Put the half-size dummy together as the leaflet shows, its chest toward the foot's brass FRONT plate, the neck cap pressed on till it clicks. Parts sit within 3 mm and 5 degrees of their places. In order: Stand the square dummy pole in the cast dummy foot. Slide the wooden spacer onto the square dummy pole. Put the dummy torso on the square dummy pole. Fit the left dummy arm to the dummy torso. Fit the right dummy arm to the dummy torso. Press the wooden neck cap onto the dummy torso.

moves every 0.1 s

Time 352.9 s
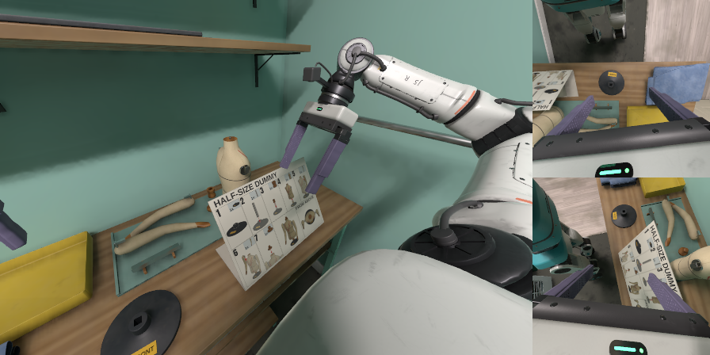C533 R517561340460588476472513595128e603528318 L417544270500600500431500427128e407489197 E453533

R484507488481524495500e491523515
R482506487481522493500e488518515
R480504487482521492500e485515517
R480503486484521490500
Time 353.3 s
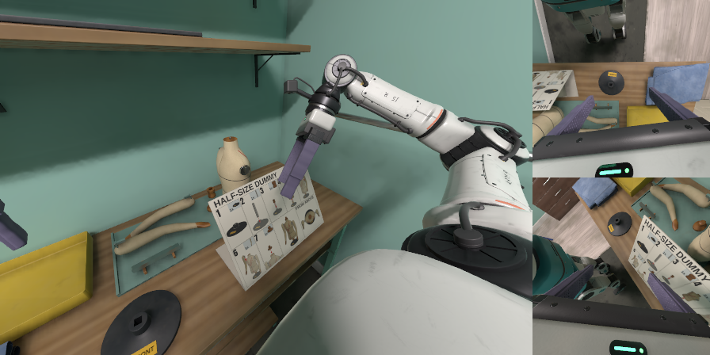C533 R509564334458584465508541591128e598537325 L417544270500600500431500427128e407489197 E453533

R481501486485520488500e481511517
R481500485487519487500e480505516 Le500498500
R482499486489519486500e479500515
R482497485490520484500e478496515 Le501499500
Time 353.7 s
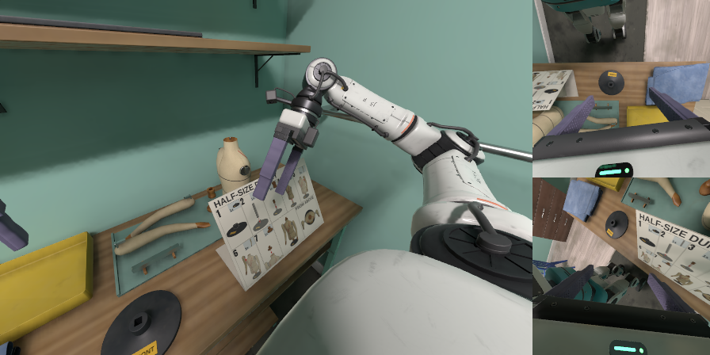C533 R502565329462584461536552577128e589540332 L417544270500600500431500427128e407489197 E453533

R484498486492519484500e479492513 Le501501500
R487497488494518485500e481490510
R489496489496518485500e482488509
R491496491498519485500e481486508
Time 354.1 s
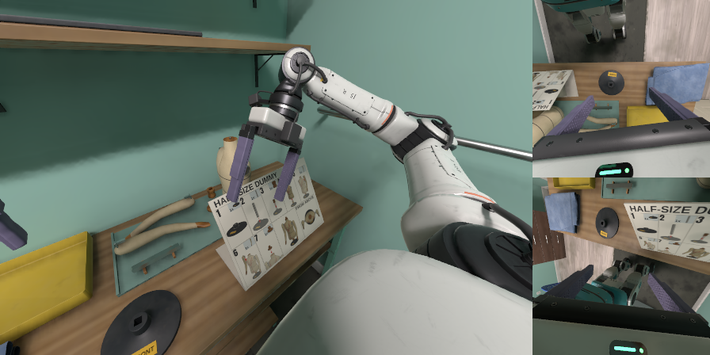C533 R495563323473588461571545553128e580536337 L417544270500600500431500427128e407489197 E453533

R493497493500519485500e483483506
R495497494501518486500e485482504
R496496496502518487500e487483503
R497496497503518488500e489481501
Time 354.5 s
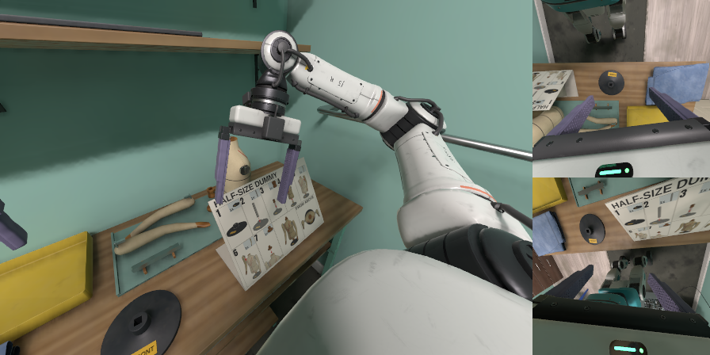C533 R493561320483593468592527530128e573528339 L417544270500600500431500427128e407489197 E453533

R498496499504518489500e490481500
R500496500504517490500e492483499
R501496500504516491500e493484498
R501496501504515493500e494484497
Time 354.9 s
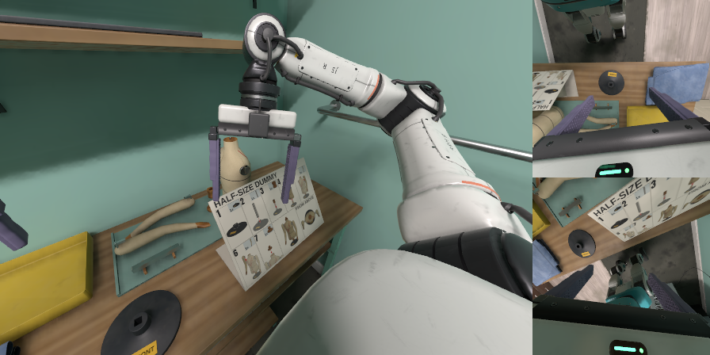C533 R492560320491597477599510506128e569520339 L417544270500600500431500427128e407489197 E453533

R501497502505513494500e496486497
R501497502504511495500
R501497501503510496500e497490497
R501497502503508496500
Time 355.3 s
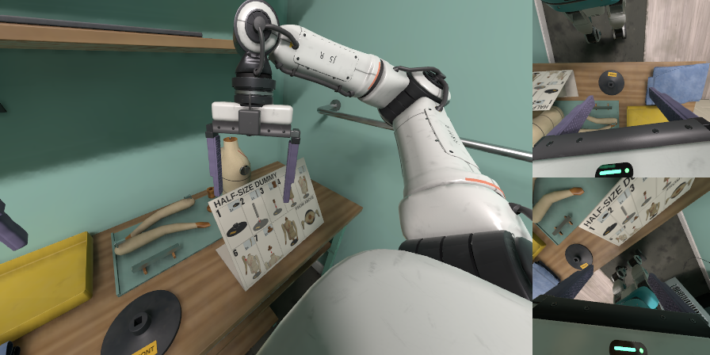C533 R493559321495599484599503490128e567515338 L417544270500600500431500427128e407489197 E453533

R502498501503506497500
R501499501502505498500
Re501495498
hold
